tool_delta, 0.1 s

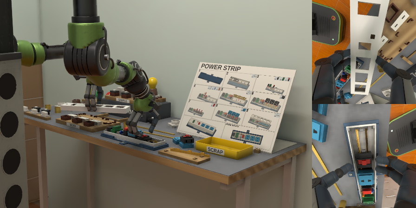R -41 408 1588, 0 100 0, -70 0 -72, 47, tips 0 -33 130, 12 32 130, -12 31 130. L -238 337 1767, 0 100 -1, 25 1 97, 51, tips 0 33 145, 12 -35 146, -12 -35 146. Base. Camera 444, 0 18 98, 100 0 0

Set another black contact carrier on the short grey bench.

R500501502500500500499t500502500i500498500m500498500 L500500500500500500485t500468489i500531490m500530491 B500500500
